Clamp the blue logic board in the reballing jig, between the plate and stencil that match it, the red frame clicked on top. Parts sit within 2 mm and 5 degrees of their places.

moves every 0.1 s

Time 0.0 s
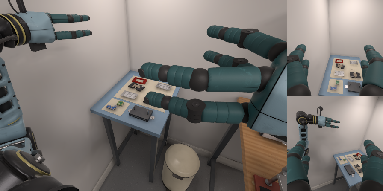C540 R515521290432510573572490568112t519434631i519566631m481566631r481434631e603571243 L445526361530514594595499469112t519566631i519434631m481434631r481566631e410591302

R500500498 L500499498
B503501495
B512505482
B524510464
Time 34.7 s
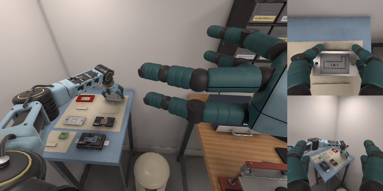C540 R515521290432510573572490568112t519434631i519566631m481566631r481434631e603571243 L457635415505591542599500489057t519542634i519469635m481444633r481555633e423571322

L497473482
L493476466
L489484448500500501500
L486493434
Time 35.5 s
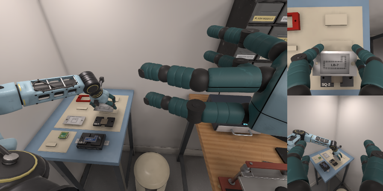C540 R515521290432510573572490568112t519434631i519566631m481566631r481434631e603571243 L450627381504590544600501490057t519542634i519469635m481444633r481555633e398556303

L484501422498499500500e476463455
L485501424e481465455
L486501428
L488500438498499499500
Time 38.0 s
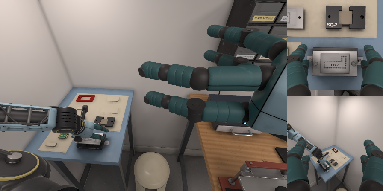C540 R515520290432510573572490568112t519434631i519566631m481566631r481434631e603571243 L442635344503591542600500493112t519566631i519435632m481433631r481567631e390540284

hold
hold
L501494498
L500487499
L498477506
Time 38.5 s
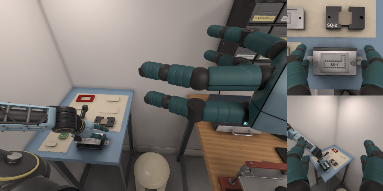C540 R515520290432510573572490568112t519434631i519566631m481566631r481434631e603571243 L442633343503591542600500492112t519567631i519434631m481434631r481567631e390539283

L493472515501500500500
L485479535502499500500
L478489553503499500500
L472498567504499500500
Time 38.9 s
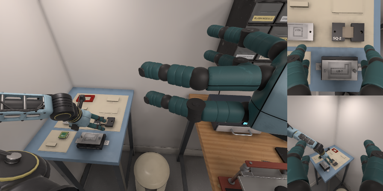C540 R515520290432510573572490568112t519434631i519566631m481566631r481434631e603571244 L438626354503590543600500493112t519567631i519434631m481434631r481567631e390538283

L470501573504499500500
L468502575505499500500
L468501575505498500500
L468502575505498500500
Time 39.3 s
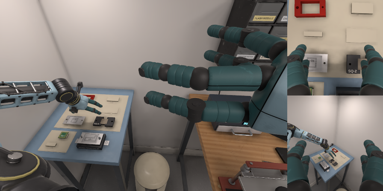C540 R515520290433510573572490568112t519434631i519566631m481566631r481434631e604571243 L428627379503589546600500494112t519567631i519434631m481434631r481567631e392545292

L468502575505498500500
L468502574505498500500
L469502571505498501500
L473503563505498501500
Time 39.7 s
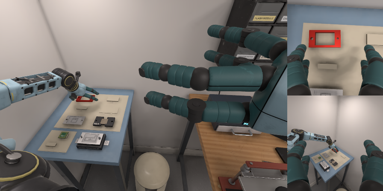C540 R515520290433510573573490568112t519434631i519566631m481566631r481434631e604571243 L417628404503587550600499496112t519567631i519434631m481434631r481567631e399558305

L478505551
L486509532503499501500
L493511515
L497509504
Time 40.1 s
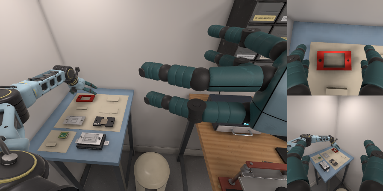C540 R515520290433510573572490568112t519434631i519566631m481566631r481434631e603571243 L411631418502585552600499497112t519567631i519434631m481434631r481567631e409566314

hold
L500501499
hold
hold
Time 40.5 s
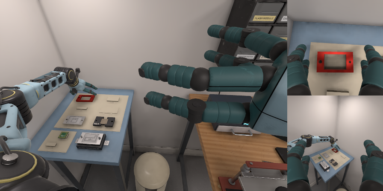C540 R515520290432510573572490568112t519434631i519566631m481566631r481434631e604571243 L411632418501585553600500497112t519567631i519434631m481434631r481567631e410567314

hold
L501503499
L501507499
L501513499501500500500
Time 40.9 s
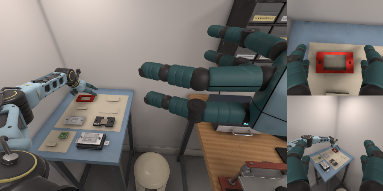C540 R515520290432510573572490568112t519434631i519566631m481566631r481434631e603571243 L411634419501585553600500497112t519567631i519434631m481434631r481567631e410568315

L500516498e506505505
L500516498
L500513498
L500507499
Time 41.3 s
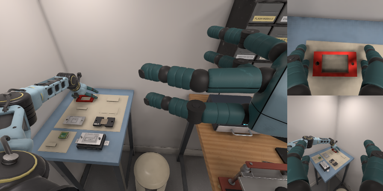C540 R515521290432510573572490568112t519434631i519566631m481566631r481434631e604571243 L411639418502584554600500497112t519567631i519434631m481434631r481567631e412570315

hold
hold
L501499498t500494500i500506500m500506500r500494500
Lt500492501i500505501m500506501r500494501
